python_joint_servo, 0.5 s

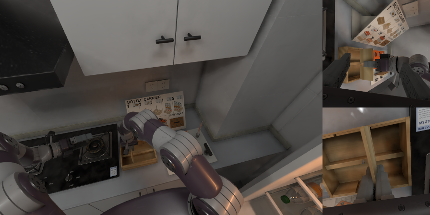R joints -29 61 27 57 0 34 31, 486 43 914, 1 0 -100, 4 100 0, 7. L joints 34 46 30 80 -107 -70 -89, 502 250 1081, 42 -80 -43, -20 -54 82, 94. Torso joints 871. Base. Head -16 47. Camera 21 -19 1747, 66 -19 -73, -27 -96 0
right.servo_j([-0.498, 1.067, 0.472, 0.999, 0.001, 0.594, 0.535])
right.gripper.move(0.007)
left.servo_j([0.601, 0.803, 0.517, 1.394, -1.870, -1.217, -1.560])
left.gripper.move(0.094)
torso.move(0.871)
base.move(0.000, 0.000, 0.000)
head.move(-0.271, 0.814)

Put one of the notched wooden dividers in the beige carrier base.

right.servo_j([-0.500, 1.104, 0.462, 0.971, 0.002, 0.592, 0.528])
right.gripper.move(0.000)
